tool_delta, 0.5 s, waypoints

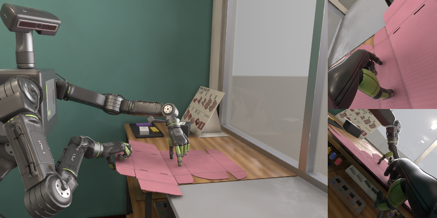R -152 411 1068, 46 83 33, 66 -56 49, 27, tips 16 18 106, 16 76 108, 6 44 74, -10 40 67, -21 39 59. L 59 427 1151, 1 100 0, -36 0 93, 49, tips 15 -3 124, 15 -91 126, 6 -44 74, -10 -40 66, -21 -39 59. Base. Camera 444, 0 17 98, 100 -2 0

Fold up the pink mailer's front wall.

R502499505498499501501t500500501i499500501m500500500r500500500l501500501 L505501487499501501501t500500500i500498500m500500500r500500500l500500500 B500500500
